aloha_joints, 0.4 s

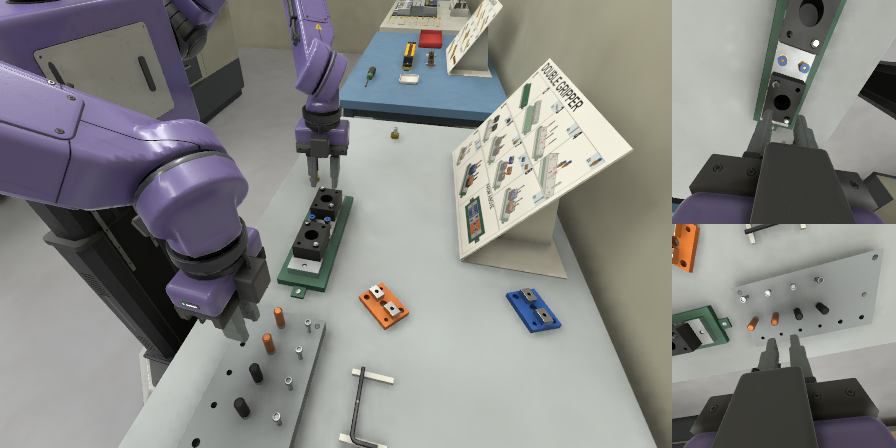R joints 150 36 19 119 -38 -61 57, 438 -246 122, 0 0 -100, -1 -100 0, 19. L joints 137 16 36 113 -35 -55 -9, 438 103 99, 0 0 -100, -99 -15 0, 32. Torso joints 772. Base. Camera 606 -409 471, -20 71 -68, 96 27 0
[2.395, 0.286, 0.621, 1.977, -0.614, -0.967, -0.156, 0.34, 2.618, 0.620, 0.331, 2.082, -0.656, -1.065, 1.003, 0.20, 0.772, 0.000, 0.000, 0.000]

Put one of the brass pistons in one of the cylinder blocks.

[2.631, 0.352, 0.380, 2.207, -0.566, -0.826, 0.166, 0.34, 2.619, 0.620, 0.331, 2.082, -0.657, -1.065, 1.003, 0.20, 0.772, 0.000, 0.000, 0.000]
